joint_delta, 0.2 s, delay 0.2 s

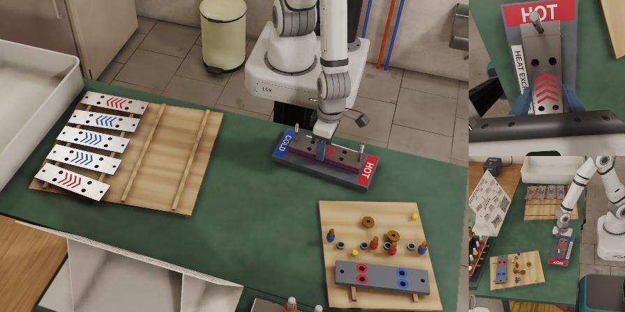R joints -29 20 133 0 26 -55, 387 180 51, 0 0 -100, 99 -12 0, 54. Torso joints 536. Base. Camera 1456 284 1156, -64 -22 -74, -32 95 0

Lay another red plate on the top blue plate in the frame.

R500501501499497501515 B500500500
